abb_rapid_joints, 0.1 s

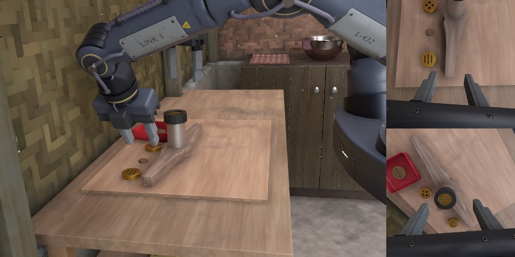R joints -45 49 -44 74 12 71 134, 536 -71 217, 0 0 -100, -81 59 0, 74. L joints 16 56 27 62 -13 70 -92, 597 135 126, -8 -50 -86, -99 16 0, 46. Torso joints 520. Base. Camera 378 867 390, 14 -94 -31, -99 -14 -5
T_ROB_R: MoveAbsJ [-45.2,48.7,-43.7,74.3,12.2,70.7,133.7], vmax, fine, tool0;
T_ROB_R: g_MoveTo 73.6;
T_ROB_L: MoveAbsJ [15.6,56.4,26.9,62.3,-13.0,69.6,-92.4], vmax, fine, tool0;
T_ROB_L: g_MoveTo 45.6;
Set_torso [519.6];
Set_base [0.0,0.0,0.0];

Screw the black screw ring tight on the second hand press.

Stop;
